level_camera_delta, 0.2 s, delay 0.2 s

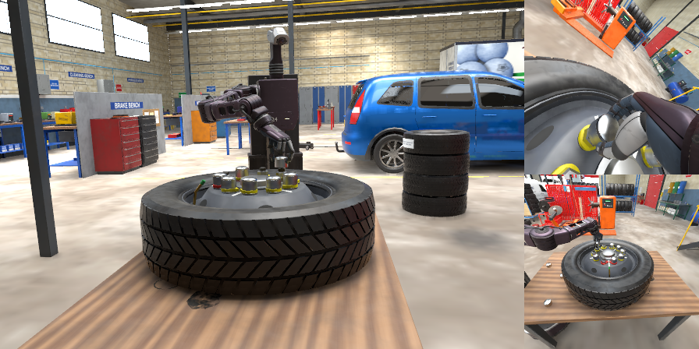R 55 188 1366, 0 100 0, 89 0 -46, 38, tips 12 13 104, 20 64 106, 6 63 105, -9 36 48, -18 35 43. Base. Camera 463, -1 17 99, 100 3 0

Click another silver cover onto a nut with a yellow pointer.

R500521499500500500484t503525495i498486497m499487497r500500499l500500501 B500500500
